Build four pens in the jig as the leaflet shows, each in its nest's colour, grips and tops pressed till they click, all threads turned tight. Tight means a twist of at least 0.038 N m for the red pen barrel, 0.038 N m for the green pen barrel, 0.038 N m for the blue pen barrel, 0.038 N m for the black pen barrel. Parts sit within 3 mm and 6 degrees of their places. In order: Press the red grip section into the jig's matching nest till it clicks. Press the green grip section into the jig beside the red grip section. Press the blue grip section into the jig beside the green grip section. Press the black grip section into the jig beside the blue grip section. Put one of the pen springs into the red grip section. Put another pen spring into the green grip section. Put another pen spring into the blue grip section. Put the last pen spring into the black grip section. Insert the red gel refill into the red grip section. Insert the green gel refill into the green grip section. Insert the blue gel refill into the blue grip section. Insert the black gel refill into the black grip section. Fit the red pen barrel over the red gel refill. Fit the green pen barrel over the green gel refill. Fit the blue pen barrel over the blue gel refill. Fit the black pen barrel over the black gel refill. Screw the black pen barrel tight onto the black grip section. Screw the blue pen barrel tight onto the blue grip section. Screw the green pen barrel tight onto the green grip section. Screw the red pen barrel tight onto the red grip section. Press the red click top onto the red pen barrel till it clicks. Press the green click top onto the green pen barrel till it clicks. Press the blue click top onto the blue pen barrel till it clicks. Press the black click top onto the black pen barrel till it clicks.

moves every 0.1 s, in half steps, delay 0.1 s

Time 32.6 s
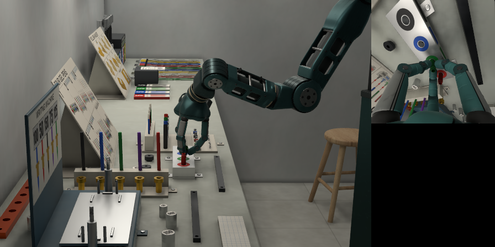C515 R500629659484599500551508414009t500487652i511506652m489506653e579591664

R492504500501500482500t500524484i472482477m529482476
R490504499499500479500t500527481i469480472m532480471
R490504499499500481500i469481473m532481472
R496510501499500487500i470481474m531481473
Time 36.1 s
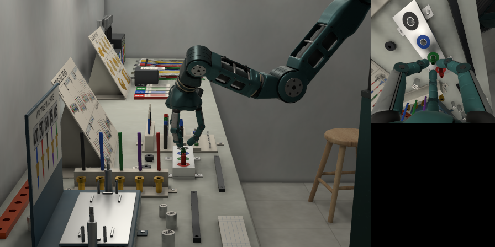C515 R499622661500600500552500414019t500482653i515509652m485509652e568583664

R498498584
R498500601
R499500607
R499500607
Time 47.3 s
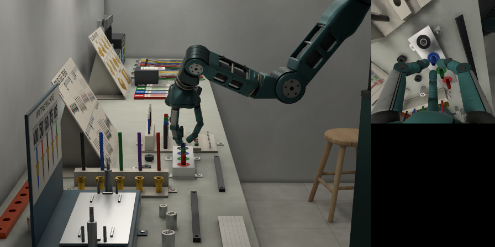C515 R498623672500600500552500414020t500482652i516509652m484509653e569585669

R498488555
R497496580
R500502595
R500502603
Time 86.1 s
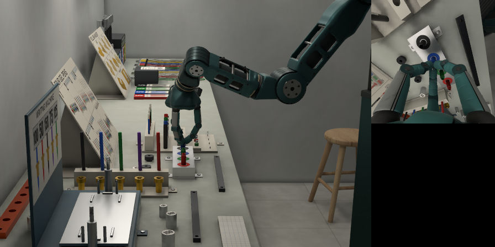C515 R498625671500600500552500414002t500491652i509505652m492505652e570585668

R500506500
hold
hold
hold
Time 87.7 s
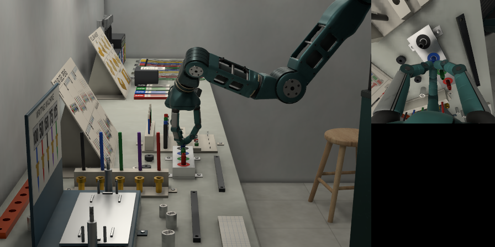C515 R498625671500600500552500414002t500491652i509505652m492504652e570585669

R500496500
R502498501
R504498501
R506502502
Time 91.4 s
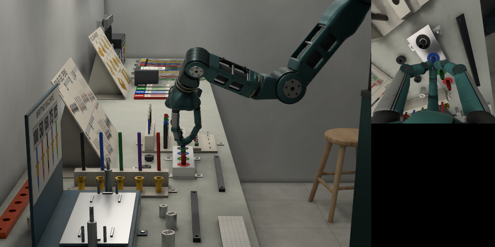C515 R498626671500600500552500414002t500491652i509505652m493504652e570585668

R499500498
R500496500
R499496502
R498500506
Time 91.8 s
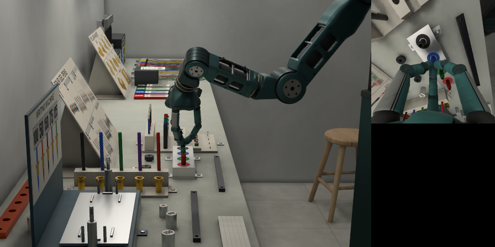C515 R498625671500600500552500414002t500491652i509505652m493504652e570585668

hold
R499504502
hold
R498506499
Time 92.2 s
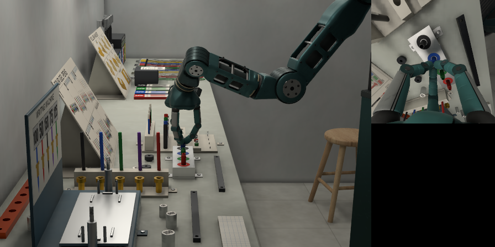C515 R498625672500600500552500414002t500491652i509505652m493504652e570585669

hold
hold
Ri497497499m503499498
hold
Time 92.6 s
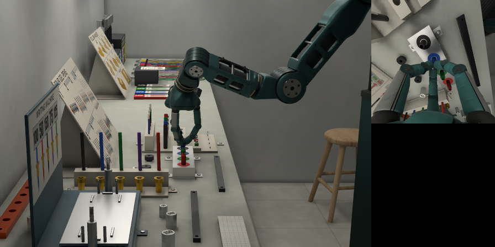C515 R498626672500600500552500414002t500491652i509505652m493504652e569585669

hold
R499500502i496496498
R500496500
R502498499i496496498m503499499
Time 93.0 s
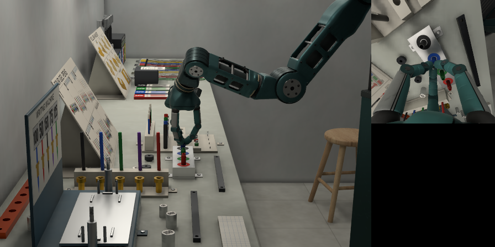C515 R498625672500600500552500414002t500491652i510506652m493504651e570585669

R505498497i496496498m503499499
R507502498i496496498m503499499
Ri496496498
R502504499i496496497m503499498
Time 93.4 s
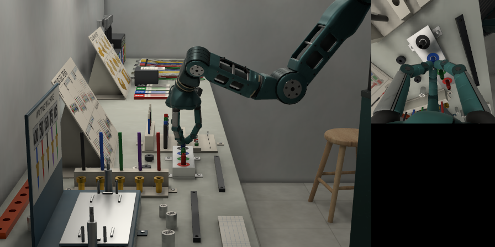C515 R499625672500600500552500414002t500491652i509505652m493504652e570586669

R500506500i496496497m503499498
Ri496496497m503499498
Ri497496498m503499499
Ri497497498m503499499
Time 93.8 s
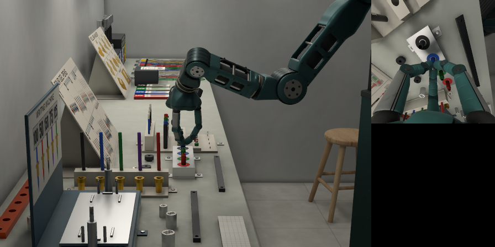C515 R499626672500600500552500414002t500491652i509505652m492504651e570586669

Ri497496498m503499499
Ri497496498
Ri497496498
R500502500i497496498
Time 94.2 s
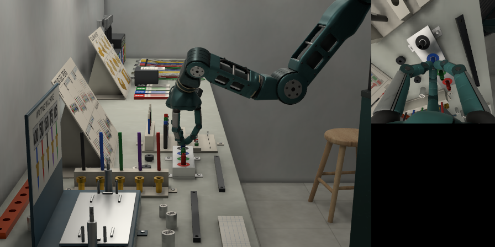C515 R499626672500600500552500414002t500491652i509505652m492504652e570586669

R498500501t500502500i498498499m502499499
Rt500501500i499499500m501500500
Rt500499500i501500500m499500500
Rt500498500m498501500
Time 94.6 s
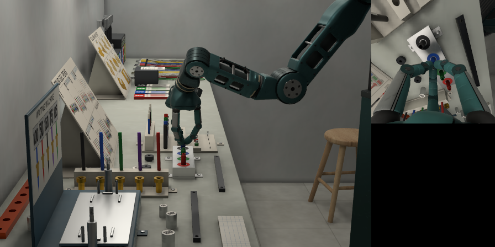C515 R498625672500600500552500414003t500491652i510506653m492505652e570586669

Rt500497500i502501500m498501500
Rt500497500i502501500m497502500
Rt500497500i503502500
hold
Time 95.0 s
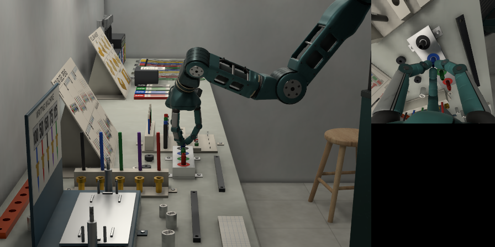C515 R498626672500600500552500414009t500487652i511507653m490506652e570586669

Rt500498500m498501501
hold
hold
hold
R500490500
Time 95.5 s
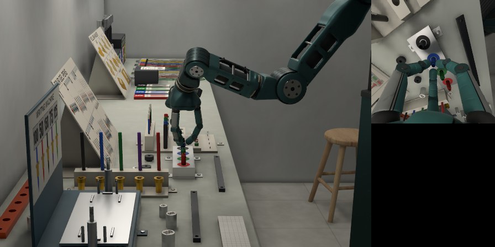C515 R498626672500600500552500414013t500485652i513508652m488507653e570586669

R501480502
R505478514
R509484527
R517492554
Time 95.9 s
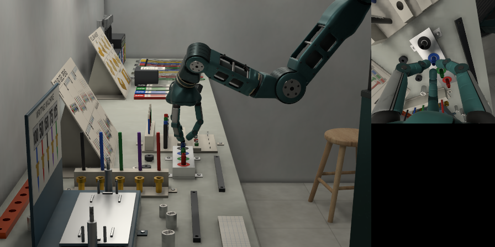C515 R499622674500600500552500414013t500485652i513508652m488507653e570586670

R523498578
R530500599
R532500606
R535500611
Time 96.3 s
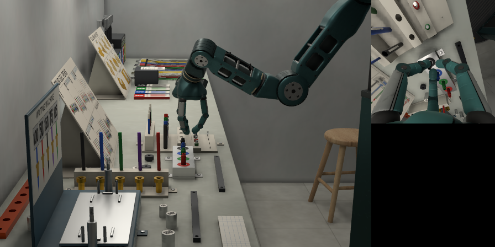C515 R505622693500600500552500414013t500485652i513508652m488507653e575590678

R533500608
R533500608
R533502610
R533510610
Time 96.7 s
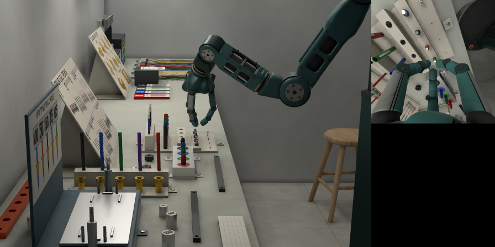C515 R512622716500600500552500414013t500485652i513508652m488507653e580592688

R532520606
R530536597
R526550583
R518546557
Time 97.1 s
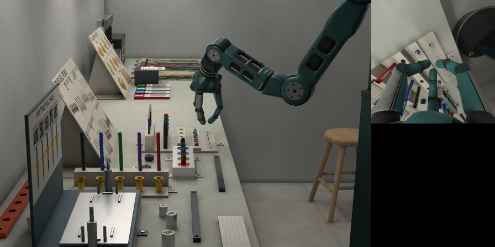C515 R518627734500600500552499414013t500485652i513508652m488507653e583592694

R510534532
R503518513
R501508504
hold
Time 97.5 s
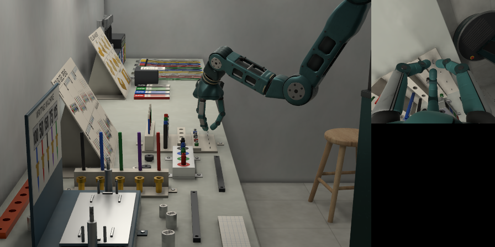C515 R520633740500600500552500414013t500485652i513508653m488507653e585593696

hold
hold
R500508500
R500518500
R501524498
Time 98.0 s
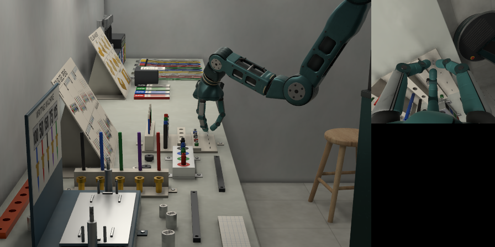C515 R520635740500600500552500414013t500485652i513508653m488507653e586593696

R500522500t500503500i498499500m503498500
R500514500t500505500i496497500m505497500
R500508500t500505500
Rt500505500i495497500m505497500
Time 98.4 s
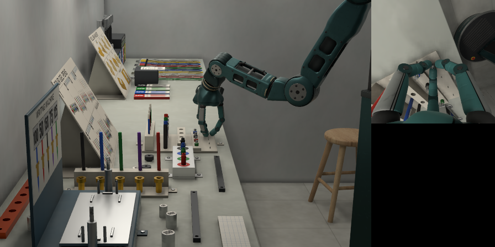C515 R520639740500600500552500414005t500489652i510506653m491505653e586594696

Rt500505500i495497500m505497500
Rt500502499i497498498m503498498
Rt500503497i495497496m505497496
hold
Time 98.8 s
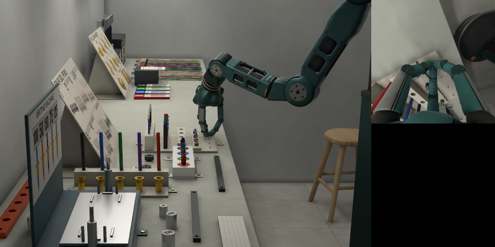C515 R520639740500600500552500414002t500490653i509505653m493504653e586594696

Rt500503498i496498497m504498497
R500498500i497498498
R500490500
R500478500
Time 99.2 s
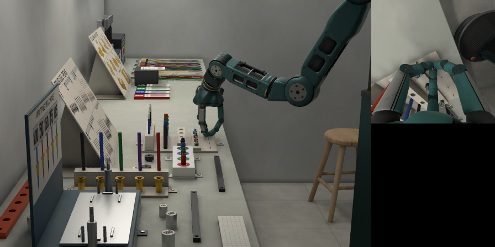C515 R520638740500600500552500414002t500490652i509505652m493504652e586594696

R499458498
R498440493
R492432477
R485436457
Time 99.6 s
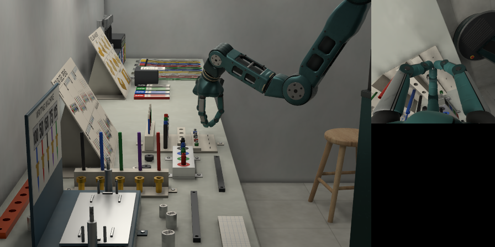C515 R519627738500600500552500414002t500490652i509505652m493504652e584592696

R475452431
R467470413
R463488403
R462496401
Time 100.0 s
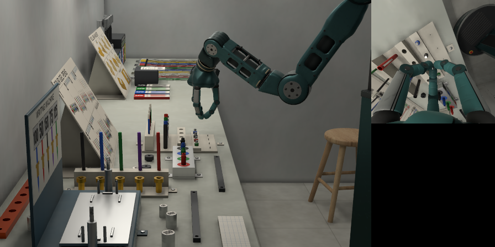C515 R513620722500600500552500414002t500490652i509505652m493504652e579591690

R463500399
R463500399
R463500399
R464500402
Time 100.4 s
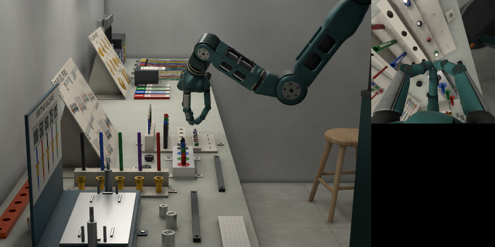C515 R505620701500600501552500414002t500490652i509505652m493504652e574589681

R467502413
R472502426
R482508450
R491512473
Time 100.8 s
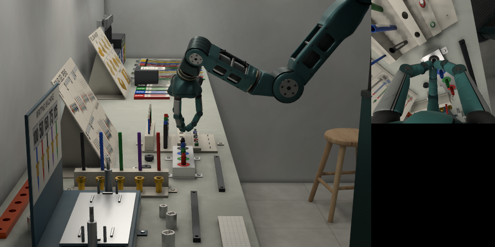C515 R499621685500600501552500414002t500490652i509505652m493504652e570586675

R496512491
R499506498i497497498m503498499
hold
hold
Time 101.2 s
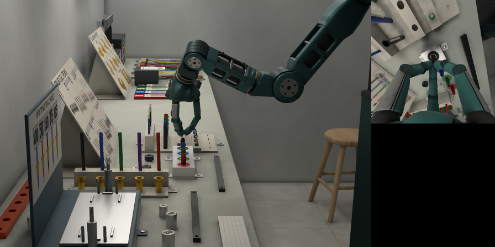C515 R498622684500600500552500414003t500490652i509505652m492504653e570586674

hold
R500504500
R499508502
R499510502
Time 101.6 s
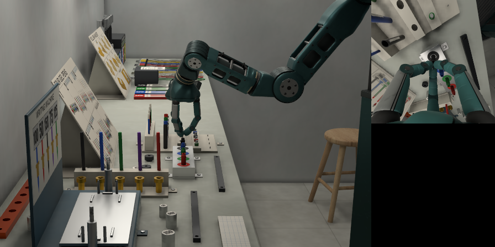C515 R498623684500600500552500414003t500490652i509505652m493504653e570586674

R499510502
R500510500
R500510500
hold
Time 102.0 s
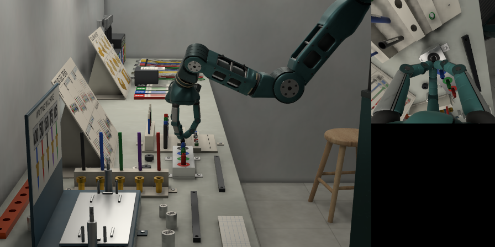C515 R498625684500600500552500414002t500490652i509505652m493504653e570586674

hold
hold
Rt500502499i499499499m502499499
Rt500501500i499500500m501500500
Rt500499500i501500500m499501500
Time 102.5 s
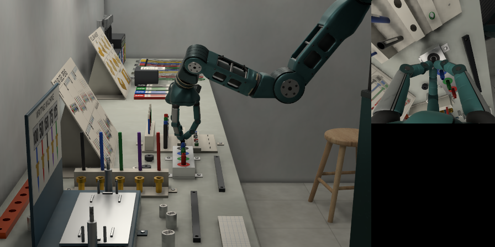C515 R498625684500600500552500414003t500490652i509505652m492504653e570586674

Rt500498500i501501500m498501500
Rt500497500i502501500m498501500
Rt500497500i503502500m497502500
hold
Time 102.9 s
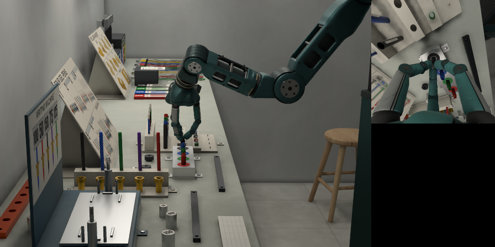C515 R498625684500600500552500414007t500488652i511506652m490505653e570586674

Rt500498500m496502500
hold
hold
R500496500t500499500
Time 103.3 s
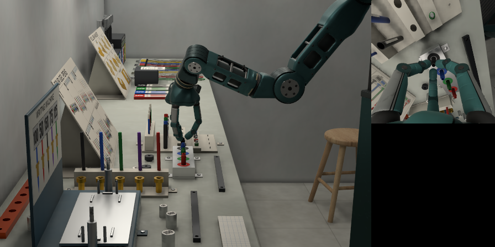C515 R498625684500600500552500414013t500486652i513507652m487507653e570586674

R500486500
R497468503
R493450511
R481438526
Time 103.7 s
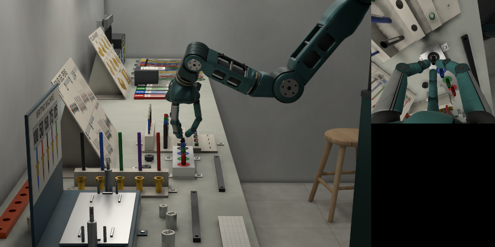C515 R498622684500600500552500414014t500485652i513508652m486508653e569586674

R465436545
R453448562
R443466574
R437482581
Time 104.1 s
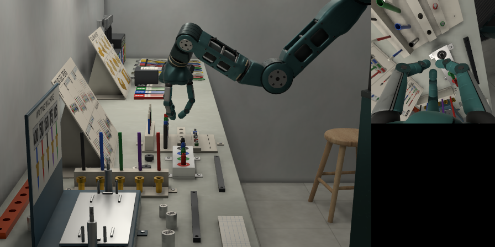C515 R490610694500600500552500414014t500485652i513508652m486508653e559576680

R435494582
R440500577
R447500569
R460504551
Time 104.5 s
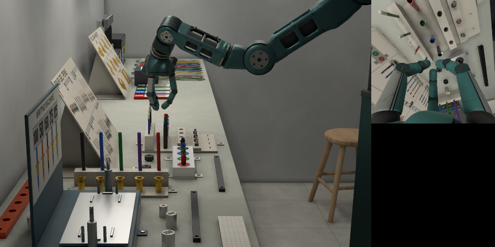C515 R478608711501600500552499414014t500485652i513508652m486508653e549563689

R475510531
R488514513
R495510505
hold
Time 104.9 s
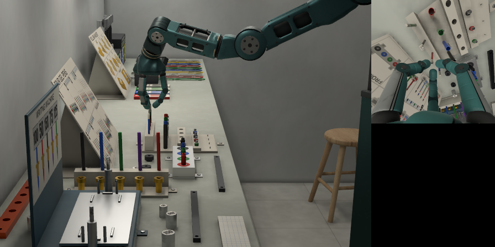C515 R473610717501600500552500414014t500485652i513508652m486508653e547559691

hold
hold
R501514498
R501530498
R501550498
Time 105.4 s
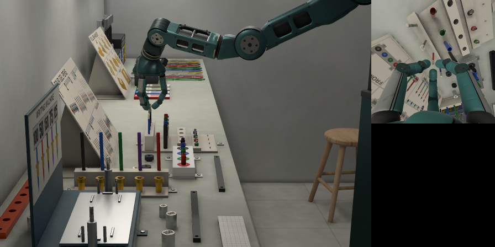C515 R473611717500600500552500414014t500485652i513508652m486508653e547559691

R500562500
R500558500
R500540500t500502500i498499500m503498499
R500520500t500505500i496498500m505497499
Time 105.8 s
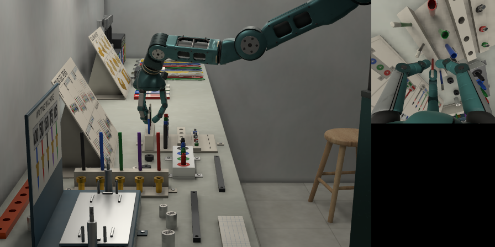C515 R473624717500600500552500414014t500485652i513508652m486508653e546558691

R500510500m505497500
Rt500505500i496498500m504498500
Rt500505500i496498500m504498500
Rt500505500i496498500m505497500
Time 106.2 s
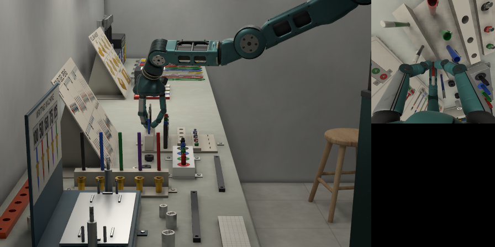C515 R473625717500600500552500414004t500490653i509505653m491505653e546558691

R502502501t500502498i496498497m504497497
R502504501t500505496i492495494m508495494
Rt500507495i490494493m510494493
R500502500m509495494
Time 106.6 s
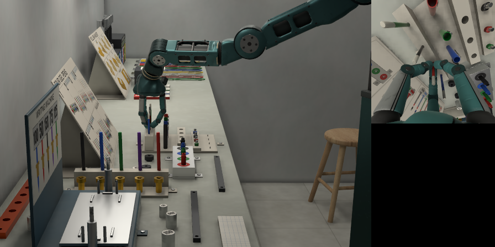C515 R473626717500600500552500414002t500491652i508505652m492504652e546558691

Rt500506497i491495495m509495495
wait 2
R500492500
R500478500
R500454500
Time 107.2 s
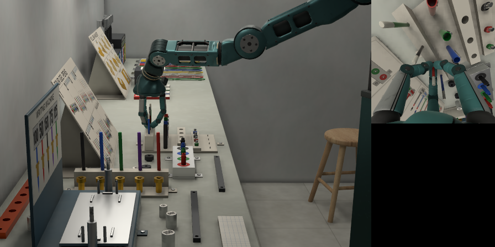C515 R473625717500600500552500414001t500491652i508505652m493504652e547559691

R500436500
R501428498
R504434493
R509452473
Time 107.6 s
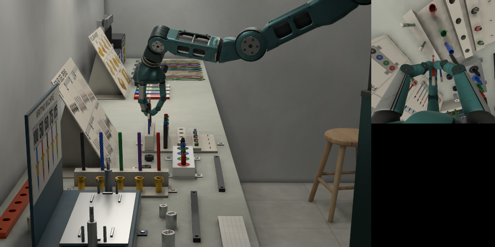C515 R473612717500600500552500414001t500491652i508505652m493504652e547560691

R517474451
R528490427
R535496408
R539500399
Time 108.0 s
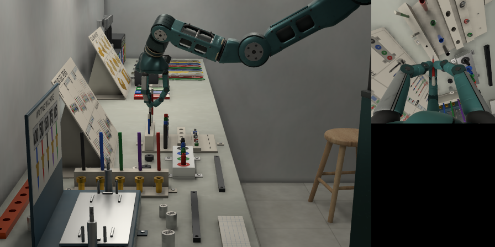C515 R476607708500600500552500414001t500491652i508505652m493504652e549564686

R540500395
R538500394
R538500396
R538500396
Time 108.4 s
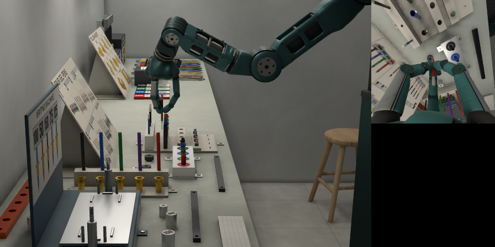C515 R485607683499600500552501414001t500491652i508505652m493504652e556574672

R540500397
R540500397
R539500399
R533500405
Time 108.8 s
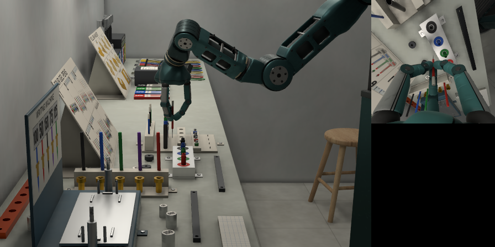C515 R493607662500600501552501414001t500491652i508505652m493504652e561576661

R529502421
R520508447
R512514470
R503512488
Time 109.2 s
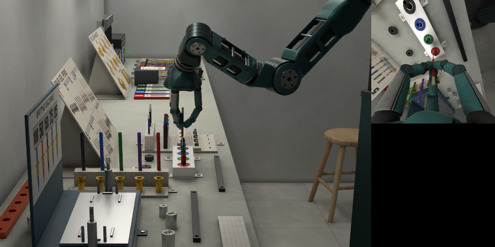C515 R498608647500600501552501414001t500491652i508505652m493504652e564577655

R501508496
R500502500
hold
hold
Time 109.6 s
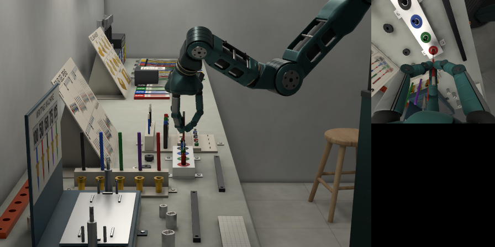C515 R499609646500600500552500414001t500491652i508505652m493504652e564577655

R501506502498500501500
R501512504496500501500
R501522504
R499526502
R500530500
